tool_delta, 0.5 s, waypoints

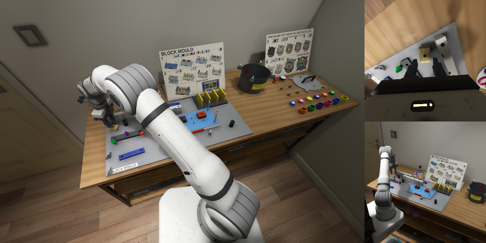R -379 606 491, 1 100 -1, 8 1 100, 41. Base. Camera 678, 0 77 63, 100 0 0

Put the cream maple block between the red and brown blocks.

R504499535500501500500 B500500500
